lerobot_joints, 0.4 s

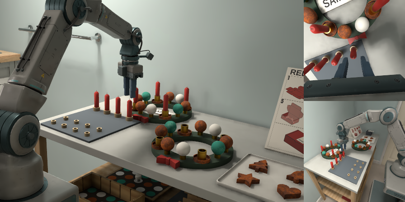R joints -10 32 -5 81 3 66 23, 628 64 120, 1 0 -100, -31 -95 0, 32. Torso joints 395. Base. Camera -449 -787 491, 79 55 -28, 58 -82 3
{"j1.pos": -9.7, "j2.pos": 32.0, "j3.pos": -4.9, "j4.pos": 81.4, "j5.pos": 2.8, "j6.pos": 66.2, "j7.pos": 22.8, "grip.pos": 29, "t1.pos": 395.0, "forward.pos": 0.0, "left.pos": 0.0, "turn_left.pos": 0.0}

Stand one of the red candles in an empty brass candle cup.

{"j1.pos": -9.9, "j2.pos": 34.0, "j3.pos": -4.8, "j4.pos": 83.5, "j5.pos": 2.8, "j6.pos": 61.8, "j7.pos": 23.0, "grip.pos": 29, "t1.pos": 395.0, "forward.pos": 0.0, "left.pos": 0.0, "turn_left.pos": 0.0}
